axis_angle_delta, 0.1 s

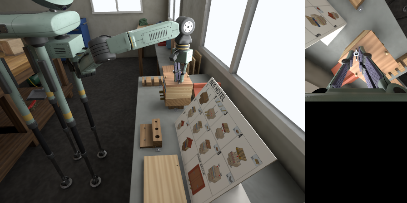R 770 -201 213, 0 0 -100, -71 71 0, 13. Base. Camera 598 -927 568, 3 83 -56, 100 -5 -2

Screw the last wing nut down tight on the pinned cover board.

position: -0.8 -0.1 0.3; rotation: 0.01 -0.01 1.00 2.3; gripper: 5.0
base: 0.0 0.0 0.0
